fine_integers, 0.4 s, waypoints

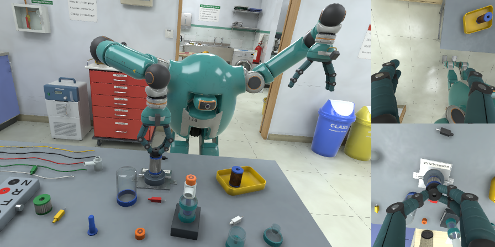R 550 -194 127, 0 0 -100, -19 98 0, 15, tips 0 -16 144, 12 15 145, -12 17 145. L 375 357 337, 0 0 -100, 0 -100 0, 126, tips 0 75 145, 12 -74 147, -12 -74 147. Base. Camera 1200 -143 500, -92 5 -39, 2 100 8
55006,-19450,12683,-3001,31253,-4,1469,0,-1578,14385,1152,1528,14547,-1152,1675,14539,37546,35676,33665,31412,24,6,12610,0,7514,14544,1152,-7407,14654,-1151,-7407,14654,0,0,0

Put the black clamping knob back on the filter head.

54803,-19450,12474,11622,29130,-35,0,0,2003,12059,1152,-1592,12819,-1151,-1515,12828,37582,35673,33699,31408,26,11,12610,0,7514,14544,1152,-7407,14654,-1152,-7407,14654,7,2,0
